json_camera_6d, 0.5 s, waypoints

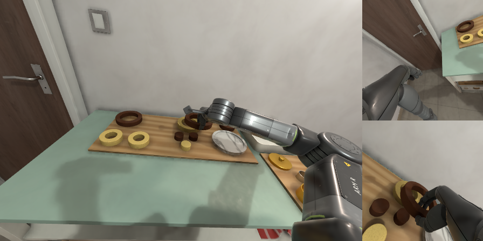R 95 21 605, -11 65 75, 6 -75 66, 20, tips 15 29 124, 24 63 125, 6 64 125, -10 42 56, -22 42 51. L -445 39 -32, -11 85 52, 52 50 -70, 96, tips 15 12 123, 21 -106 124, 4 -106 125, -13 -107 122, -28 -104 102. Base. Head -32 21. Camera 444, 12 -85 -52
{"right": {"position": [0.095, 0.021, 0.605], "rotation": [-0.992, -0.117, -0.039, 0.062, -0.748, 0.661], "gripper": 0.020, "thumb": [0.015, 0.029, 0.124], "index": [0.024, 0.063, 0.125], "middle": [0.006, 0.064, 0.125], "ring": [-0.010, 0.042, 0.056], "little": [-0.022, 0.042, 0.051]}, "left": {"position": [-0.445, 0.039, -0.032], "rotation": [0.848, -0.191, 0.494, 0.517, 0.498, -0.696], "gripper": 0.096, "thumb": [0.015, 0.012, 0.123], "index": [0.021, -0.106, 0.124], "middle": [0.004, -0.106, 0.125], "ring": [-0.013, -0.107, 0.122], "little": [-0.028, -0.104, 0.102]}, "base": [0.000, 0.000, 0.000], "head": [-0.559, 0.362]}

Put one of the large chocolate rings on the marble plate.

{"right": {"position": [0.216, 0.057, 0.587], "rotation": [-0.972, -0.206, 0.110, 0.226, -0.722, 0.654], "gripper": 0.005, "thumb": [0.016, 0.037, 0.122], "index": [0.023, 0.058, 0.124], "middle": [0.006, 0.060, 0.124], "ring": [-0.011, 0.042, 0.056], "little": [-0.022, 0.042, 0.051]}, "left": {"position": [-0.445, 0.039, -0.033], "rotation": [0.848, -0.190, 0.494, 0.517, 0.499, -0.695], "gripper": 0.096, "thumb": [0.015, 0.012, 0.123], "index": [0.021, -0.106, 0.124], "middle": [0.004, -0.106, 0.125], "ring": [-0.013, -0.107, 0.122], "little": [-0.028, -0.104, 0.102]}, "base": [0.000, 0.000, 0.001], "head": [-0.559, 0.362]}
